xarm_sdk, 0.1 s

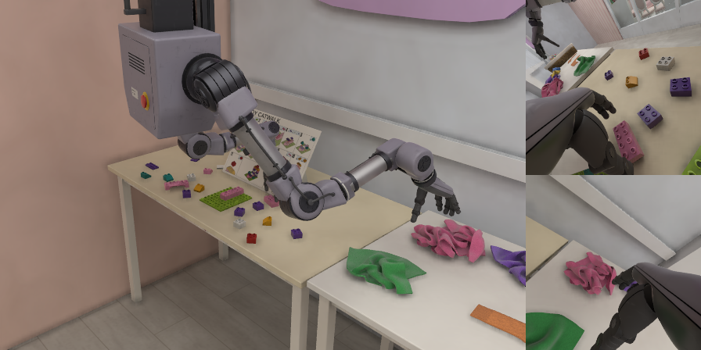R 592 -425 195, 0 0 -100, 100 0 0, 96, tips 15 -12 123, 26 105 124, 5 106 125, -16 106 122, -40 102 103. L 458 201 27, 0 0 -100, 6 100 0, 81, tips 15 2 124, 25 -95 125, 5 -94 125, -11 -40 66, -27 -38 59. Base. Camera -503 -1320 910, 47 78 -41, 86 -51 1
right.set_servo_cartesian([592.4, -424.8, 195.2, -180.0, 0.0, 90.0])
right.set_gripper_position(850)
right.move_thumb(15.0, -12.0, 123.1)
right.move_index(25.9, 105.4, 124.4)
right.move_middle(5.0, 106.3, 125.3)
right.move_ring(-16.1, 106.2, 121.7)
right.move_little(-39.7, 102.0, 103.2)
left.set_servo_cartesian([458.4, 200.9, 26.7, 179.9, 0.1, 176.3])
left.set_gripper_position(720)
left.move_thumb(14.6, 1.7, 124.0)
left.move_index(24.9, -94.9, 125.3)
left.move_middle(5.0, -94.4, 125.3)
left.move_ring(-11.3, -40.3, 65.7)
left.move_little(-27.1, -37.6, 59.4)
base.move(0.0, 0.0, 0.0)

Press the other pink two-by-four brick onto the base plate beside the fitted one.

right.set_servo_cartesian([592.3, -424.7, 195.2, -180.0, 0.1, 90.0])
left.set_servo_cartesian([457.5, 204.4, 15.2, 179.9, 0.1, 176.4])
left.set_gripper_position(664)
left.move_thumb(14.6, -3.3, 124.0)
left.move_index(24.4, -90.9, 125.3)
left.move_middle(5.0, -90.9, 125.3)
left.move_ring(-11.5, -40.2, 65.3)
left.move_little(-27.2, -37.1, 59.2)
